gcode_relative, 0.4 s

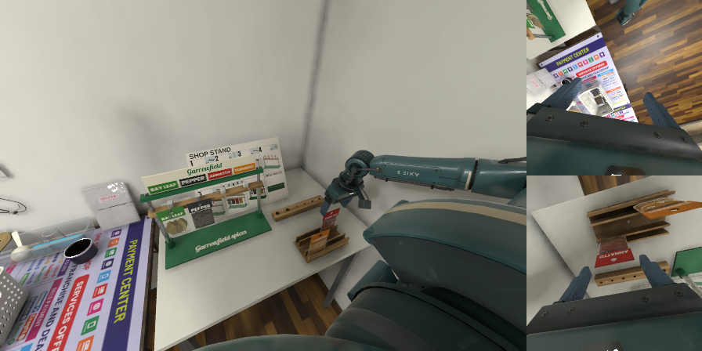R 324 -515 143, 16 -3 -99, 19 98 0, 86. L 337 318 553, 0 1 -100, -68 73 1, 110. Base. Head -35 35. Camera 102 -50 604, 67 -46 -58, -57 -82 0

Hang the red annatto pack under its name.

T1 G91 G1 X0.0 Y-0.2 Z-13.0
